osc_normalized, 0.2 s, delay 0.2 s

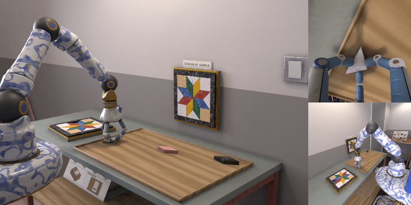R 488 39 16, 0 0 -100, -2 -100 0, 27, tips 0 -23 132, 18 10 133, -19 11 133. Base. Camera -325 -1110 491, 67 71 -22, 73 -69 -2

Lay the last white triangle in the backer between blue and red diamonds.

[0.000, 0.000, 0.036, 0.000, 0.000, 0.000, 0.82, 0.000, 0.007, -0.006, -0.007, -0.006, -0.007, 0.006, 0.000, -0.006, 0.000, 0.000, 0.000]
